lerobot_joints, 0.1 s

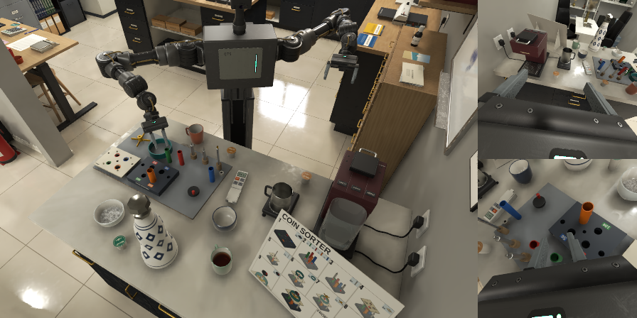R joints 86 83 -89 130 -45 -20 -73, 497 -390 152, 66 25 -70, 36 -93 0, 37. L joints 80 128 -62 144 -24 16 -79, 338 432 362, 84 -41 -36, -46 -88 -8, 110. Torso joints 806. Base. Camera 1453 -108 1090, -67 5 -74, 8 100 0
{"right_j1.pos": 86.0, "right_j2.pos": 83.1, "right_j3.pos": -89.3, "right_j4.pos": 130.4, "right_j5.pos": -45.3, "right_j6.pos": -20.2, "right_j7.pos": -72.9, "right_grip.pos": 34, "left_j1.pos": 79.8, "left_j2.pos": 128.1, "left_j3.pos": -61.9, "left_j4.pos": 143.9, "left_j5.pos": -24.3, "left_j6.pos": 15.8, "left_j7.pos": -79.3, "left_grip.pos": 100, "t1.pos": 806.0, "forward.pos": 0.0, "left.pos": 0.0, "turn_left.pos": 0.0}

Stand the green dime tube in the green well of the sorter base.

{"right_j1.pos": 82.3, "right_j2.pos": 85.7, "right_j3.pos": -90.8, "right_j4.pos": 132.2, "right_j5.pos": -39.7, "right_j6.pos": -18.2, "right_j7.pos": -80.1, "right_grip.pos": 34, "left_j1.pos": 79.7, "left_j2.pos": 127.9, "left_j3.pos": -61.9, "left_j4.pos": 143.9, "left_j5.pos": -24.4, "left_j6.pos": 15.6, "left_j7.pos": -79.3, "left_grip.pos": 100, "t1.pos": 806.0, "forward.pos": 0.0, "left.pos": 0.0, "turn_left.pos": 0.0}
